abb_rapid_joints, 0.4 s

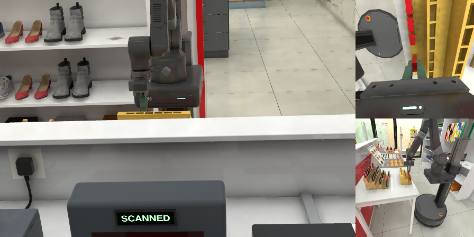R joints -3 35 117 0 28 -88, 393 -49 73, 0 0 -100, 100 1 0, 11. Torso joints 475. Base. Camera 2020 252 751, -91 -10 -40, -9 99 -5
MoveAbsJ [-2.8,34.5,117.3,0.1,28.0,-88.1], vmax, fine, tool0;
g_MoveTo 11.0;
Set_torso [474.8];
Set_base [0.0,0.0,0.0];

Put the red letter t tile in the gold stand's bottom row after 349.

MoveAbsJ [-2.8,37.0,117.4,0.1,25.4,-88.1], vmax, fine, tool0;
g_MoveTo 7.0;
